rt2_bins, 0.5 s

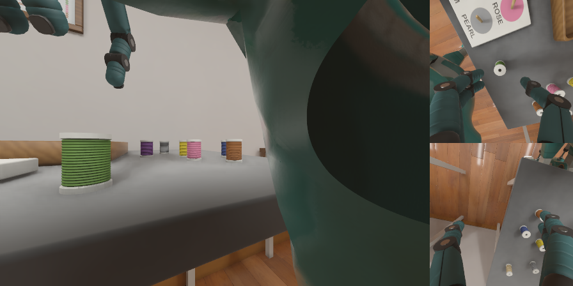R 280 -423 167, 0 0 -100, 0 100 0, 126, tips 0 -75 146, 12 74 147, -12 74 147. L 313 -61 116, 0 0 -100, 78 -63 0, 62, tips 0 42 146, 12 -38 147, -12 -38 147. Base. Head -43 0. Camera 150 -61 37, 74 -68 0, -68 -74 0

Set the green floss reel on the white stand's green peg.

0 128 128 128 128 128 128 0 128 128 128 128 128 128 128 128 128 125 126 109 127 128 153 130 128 128 128 128 128 128 128 128 128 128 128 128 128 128
